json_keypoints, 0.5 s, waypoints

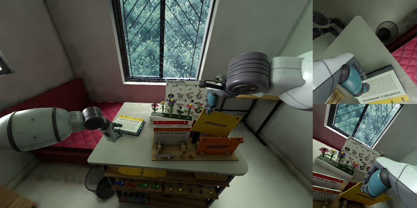R 650 -250 286, 11 -3 -99, 95 -28 11, 0, tips 22 49 152, 26 65 154, 9 55 79. L 750 241 57, 85 -26 -46, 50 10 86, 5, tips 22 -40 153, 23 -78 154, 9 -53 83. Base. Head 0 32. Camera 243 -1 573, 85 0 -53, 0 -100 0
{"right": {"points": [637.5, -246.9, 405.6, 640.5, -247.2, 285.2, 659.6, -252.8, 287.4], "thumb": [21.7, 49.1, 152.2], "index": [25.5, 65.3, 154.4], "middle": [8.6, 55.3, 78.9]}, "left": {"points": [648.3, 272.3, 112.4, 756.5, 242.2, 68.4, 743.9, 239.7, 46.4], "thumb": [21.6, -39.8, 153.3], "index": [23.4, -77.9, 154.4], "middle": [8.9, -53.5, 83.2]}, "base": [0.0, 0.0, 0.000], "head": [-0.002, 0.559]}

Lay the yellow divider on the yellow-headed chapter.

{"right": {"points": [676.6, -219.8, 488.3, 669.8, -209.2, 368.6, 687.9, -218.2, 368.5], "thumb": [23.6, 60.8, 148.1], "index": [27.3, 53.3, 149.9], "middle": [8.6, 55.2, 78.9]}, "left": {"points": [650.9, 281.9, 159.7, 758.1, 237.8, 125.9, 745.7, 234.2, 102.2], "thumb": [21.8, -39.3, 153.3], "index": [23.4, -76.9, 155.4], "middle": [8.9, -54.2, 92.3]}, "base": [0.1, 0.0, 0.000], "head": [-0.002, 0.562]}
